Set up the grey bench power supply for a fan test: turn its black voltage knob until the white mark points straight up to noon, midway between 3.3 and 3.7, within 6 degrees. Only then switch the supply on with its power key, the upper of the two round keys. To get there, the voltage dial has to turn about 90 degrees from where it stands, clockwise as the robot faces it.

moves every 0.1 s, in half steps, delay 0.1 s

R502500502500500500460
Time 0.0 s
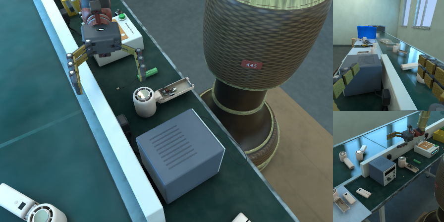C556 R464612347526507404404488474132e482511420

R514496498508500504460
R532490493520500512460
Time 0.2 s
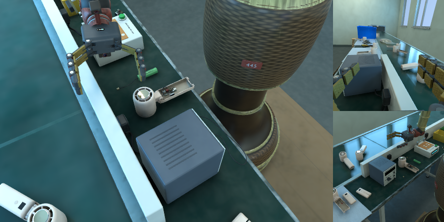C556 R464613347526507404404489474132e482511420

R554484489534498517500
R570480486549496523460
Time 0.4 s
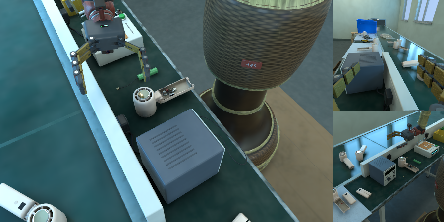C556 R467612346525514404405487473130e485505419

R576478486555496527460
R582478486557496531460
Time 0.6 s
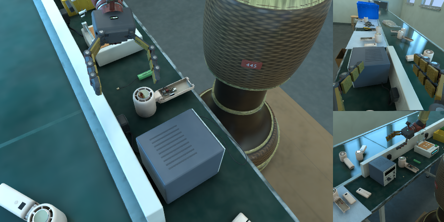C556 R476609344523538410406483469111e496492417

R584482484555496533460
R586486484553498535460
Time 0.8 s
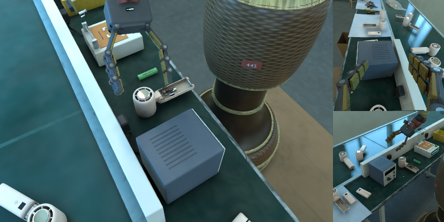C556 R485607342518558421409480464093e511478414

R586492488549498535460
R584494490543500537465
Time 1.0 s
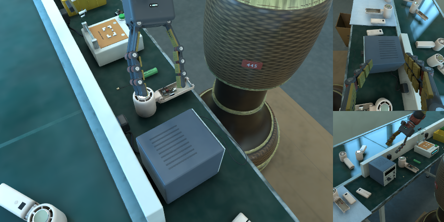C556 R492606340512570430411477461079e528467413

R580498492537500535500
R576502494531500535500
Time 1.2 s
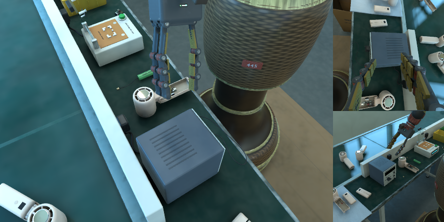C556 R504605339498584446416470456056e543461413

R570508496525502535500
R570512498521502534500
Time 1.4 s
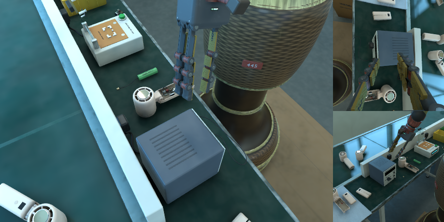C556 R512606338486588455420464453044e553458413

R570518502519500534500
R568522502517498536500
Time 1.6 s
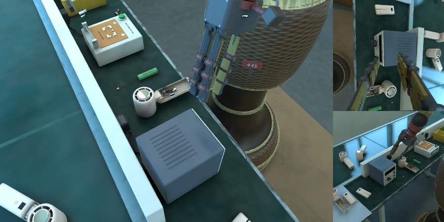C556 R520607338474589462424457451044e560458414

R566526502513498538500
R564530502509496540500
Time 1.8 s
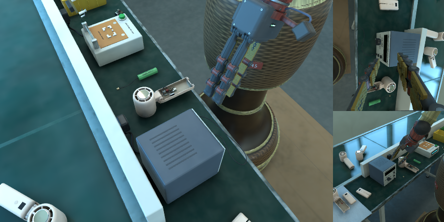C556 R527610338462587468431450447044e565461413

R562536502507494542500
R560544503505494546500
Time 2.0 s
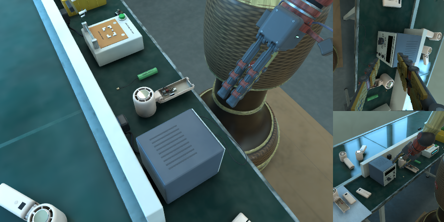C556 R534613338449580470441442445044e569465409

R556550503503492550500
R548560503499490554500
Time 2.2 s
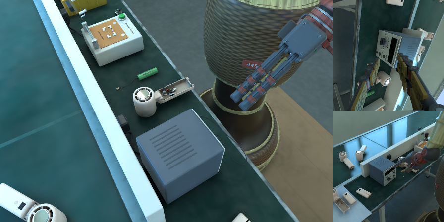C556 R541618338435570471453433442044e576472400

R538570501495488556500
R524572501493490552500
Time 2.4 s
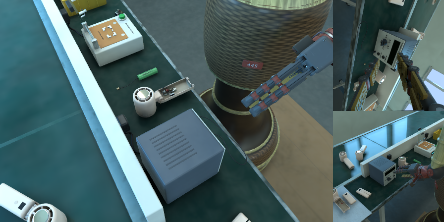C556 R546624338423555468471425441044e586483388

R508568500493492546500
R498560498495494538500
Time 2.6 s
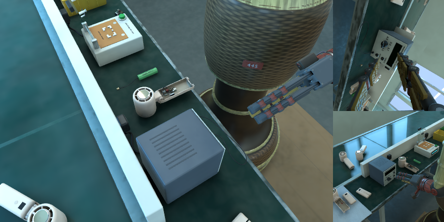C556 R548632337415538464488419442044e598499377

R494548496497498528500
R492530494498498516500
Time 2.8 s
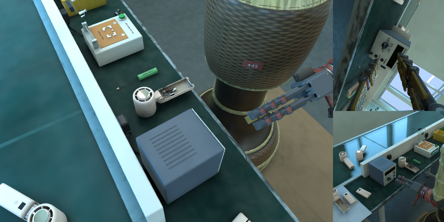C556 R548638337411525463500418443044e605515371

R494514498500498506500
hold
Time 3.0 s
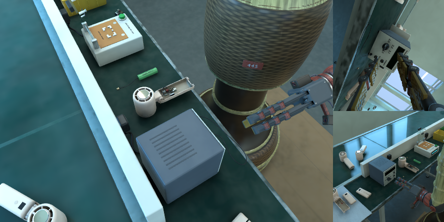C556 R547641336410521462504417444044e607523367

hold
hold
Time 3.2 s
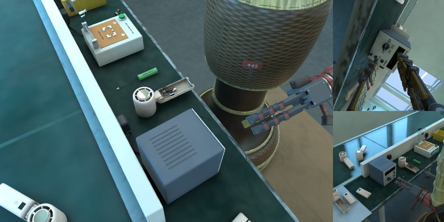C556 R547641336410521462505417444044e607523367

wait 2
R498502504
hold
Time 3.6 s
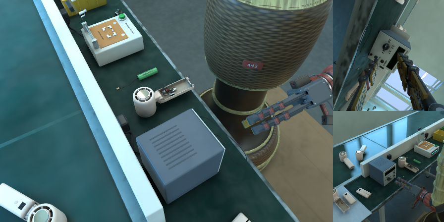C556 R547641336410521462504418444044e607523367

hold
hold
R482514492492500502500
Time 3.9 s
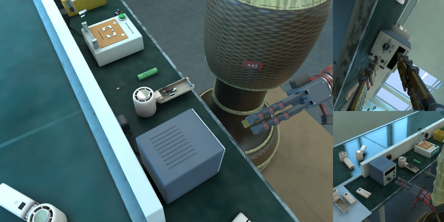C556 R547641336410521462504418444044e607523367

R466528483484502502500
R455534479480502502500
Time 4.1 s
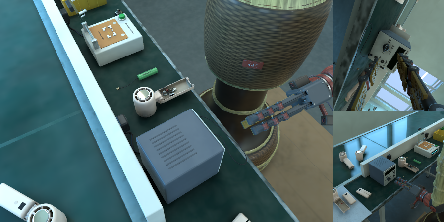C556 R546642335410520462505416446044e606525366

R455532477478502505500
R453530479480500504500
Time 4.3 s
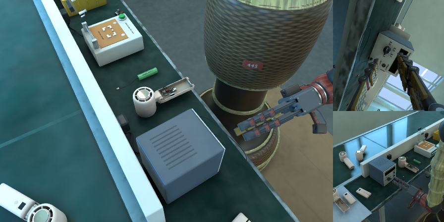C556 R541645333409516462505413452044e602531363

R453526477484500502500
R457516479490500500500
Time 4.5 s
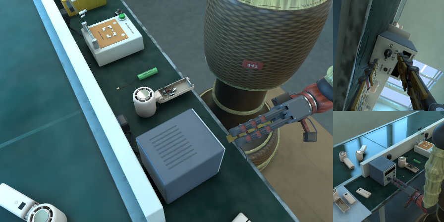C556 R536649330408511461507409458044e598538360

R466508481496500500470
R474502487
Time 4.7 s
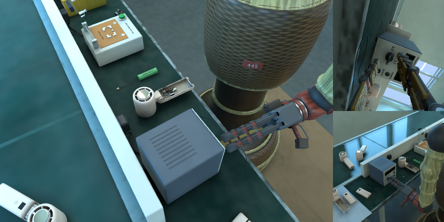C556 R532651327408509462507408462044e594541358

R482502492
R490502496
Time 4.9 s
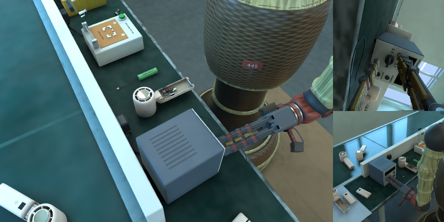C556 R529651325408509462507408462044e591542357

hold
hold
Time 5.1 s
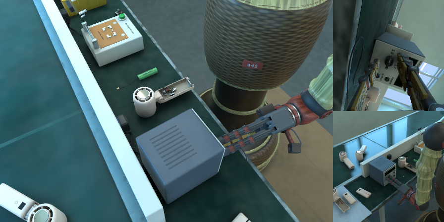C556 R528651325408509461507408462043e590542356

hold
hold
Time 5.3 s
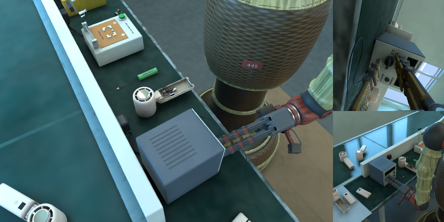C556 R528651325408509461507408462033e590542356

hold
hold
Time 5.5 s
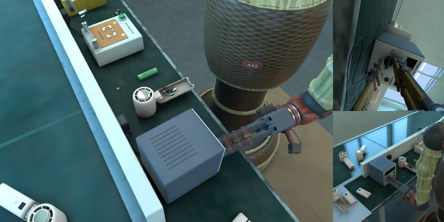C556 R528651325408509461507408462022e590542356

R498502504500500500491
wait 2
R498502504484500490500
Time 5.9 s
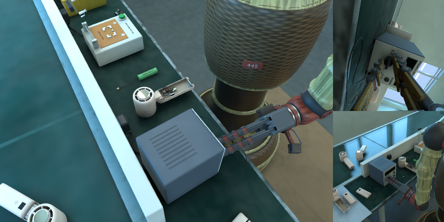C556 R528651325408509461507408462022e590542356

R498502502465500479500
R498502502451500471500
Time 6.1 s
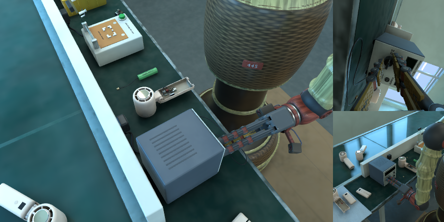C556 R528651325408509461506407464022e589541357

R498502502441500465500
R498502502437500462500
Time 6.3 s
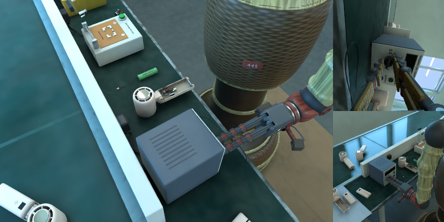C556 R527650325410512459495401484022e588539359

R498502502435500462500
R498502502435500462500
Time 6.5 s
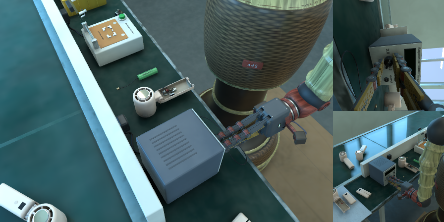C556 R527650325412514455481402507022e587537362

R498504502437500462500
R498504502437500462500
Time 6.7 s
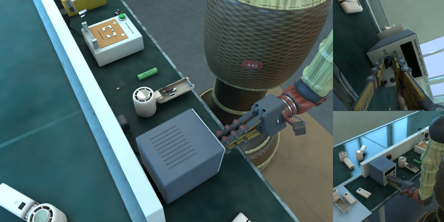C556 R527650325413515452471408525022e585537364

R500504502437500462500
R500506502445500465500
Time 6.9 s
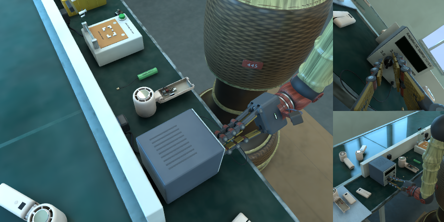C556 R527650325416515448456425550022e584537367

R500506500455500471500
R500506500465500477500
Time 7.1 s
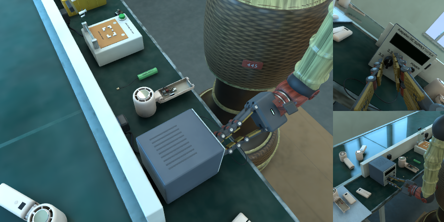C556 R527650325418514445448444564022e583538370

R500506500478500483500
R500506500490500490500
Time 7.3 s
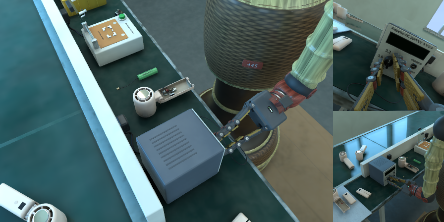C556 R527650326419512443444458571022e582539371

Re514502424
hold
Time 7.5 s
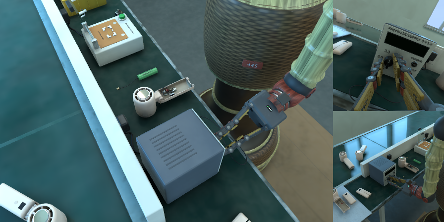C556 R527650326419512443443463573022e582539372

hold
R500504500
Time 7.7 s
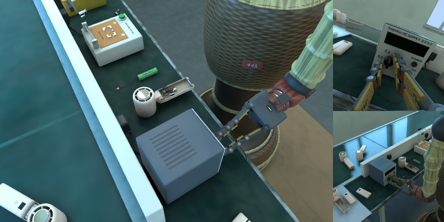C556 R527650326419512443443463573022e582539369

R500502502500498498516e500498492
Re500500490
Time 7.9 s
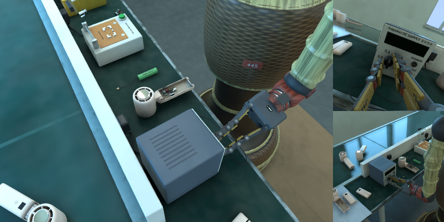C556 R527650326419512443443463573022e582539369

hold
hold
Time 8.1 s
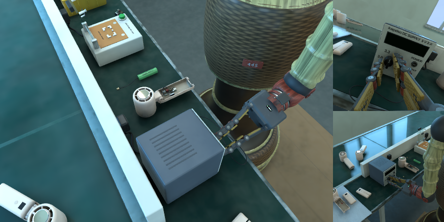C556 R527650326419512442442463573022e582538368

hold
R498500502
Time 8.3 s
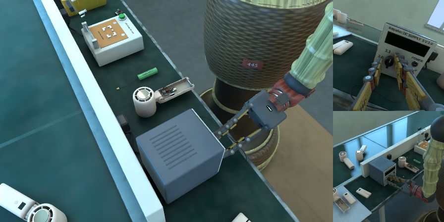C556 R527650325420512442442464573034e582538368

hold
hold
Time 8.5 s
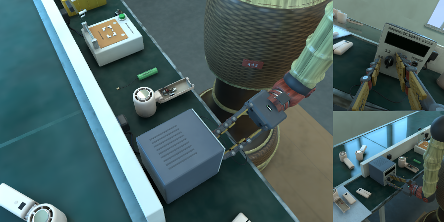C556 R527650325420513442442464573038e582538368

hold
R512502512
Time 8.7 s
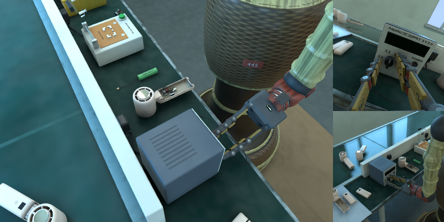C556 R527650325420513442442464573038e582538368

R526502519500502498500
R529500527506508492500
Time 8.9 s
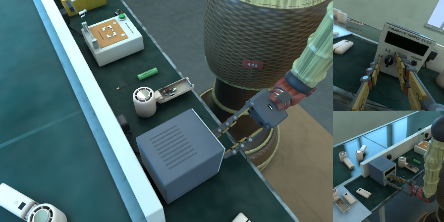C556 R529650327420513442442463573038e583538368

R521498532510514484462
R505500536513516478500
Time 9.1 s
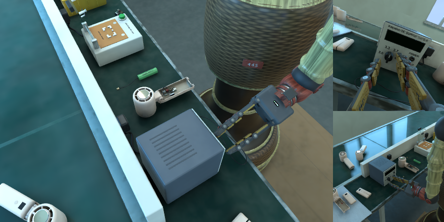C556 R532650329419516444443464573038e587536370

R489502540515518476500
R477502537515520474500
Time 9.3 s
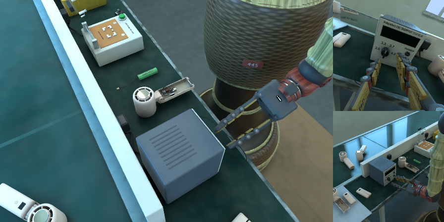C556 R532650334417528452444465575037e589530371

R471502531515520474500
R467500523513520478500
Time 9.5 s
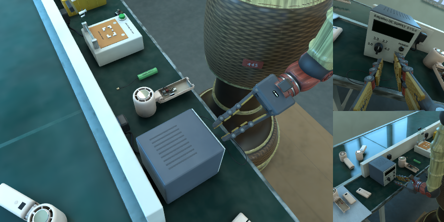C556 R530650338417538459446466577023e586523373

R468498515512518480500
R472498507510514484500
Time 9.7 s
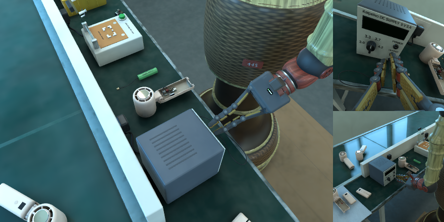C556 R526650340418547467449466579005e582516374

R478498503508510488500
R488500502
